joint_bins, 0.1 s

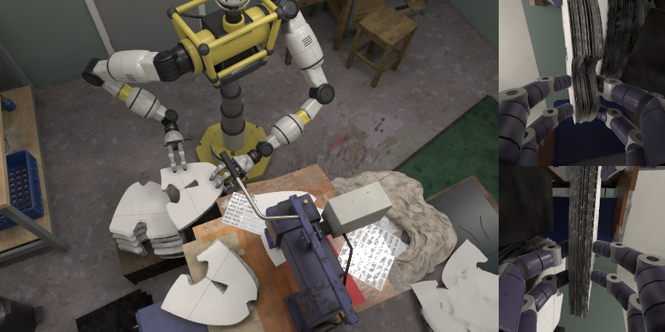R joints -67 35 -16 128 80 59 -60, 245 -516 627, 92 -33 -18, 19 -2 98, 31, tips 30 -26 233, 29 30 234, -29 27 233, -29 -29 233. L joints 45 9 -96 87 -3 4 46, 442 -383 625, 3 -98 -18, 3 18 -98, 31, tips 30 27 233, 29 -29 234, -29 -27 233, -29 30 234. Torso joints 562. Camera 1333 -771 2559, -40 27 -88, 56 83 0

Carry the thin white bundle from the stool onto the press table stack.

128 141 123 131 135 139 127 20 128 128 128 128 128 128 128 128 128 128 128 128 130 126 127 129 129 125 129 21 128 128 128 128 128 128 128 128 128 128 128 128 128
